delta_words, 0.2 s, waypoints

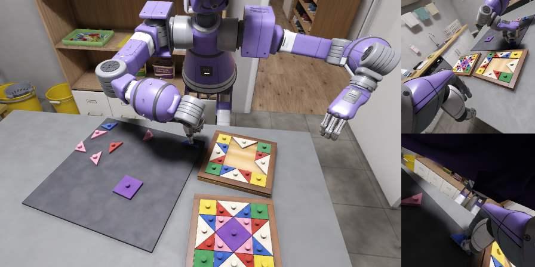R -28 599 638, 0 100 0, 11 0 99, 4, tips 15 30 125, 16 55 126, 7 44 70, -10 41 62. L 383 488 554, 0 100 0, 73 0 68, 25, tips 15 -27 124, 21 -67 125, 4 -67 125, -12 -67 122. Base. Camera 638, 0 67 74, 100 -1 0

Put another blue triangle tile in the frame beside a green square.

R right 4 up 24 near 3 cw 5 close 4t501505499i501495498m500500500r500500500 L away 1 ccw 1 close 1t500500500i500500499m500501500r500500500 B500501500
